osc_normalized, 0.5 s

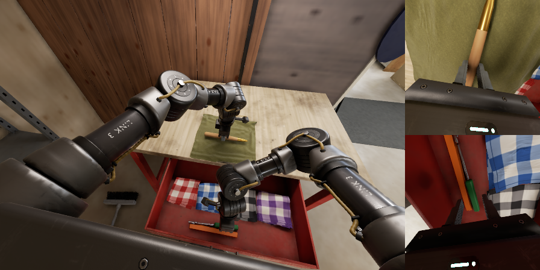R 268 -49 744, -8 0 -100, 99 6 -8, 43. L 632 0 849, 12 0 -99, -99 3 -12, 22. Base. Camera 126 14 1458, 63 12 -77, 18 -98 0

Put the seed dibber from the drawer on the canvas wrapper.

[-0.015, 0.041, -0.086, -0.003, 0.007, 0.000, 0.21, 0.009, -0.001, -0.060, 0.000, 0.000, 0.000, 1.00, 0.000, 0.000, 0.000]
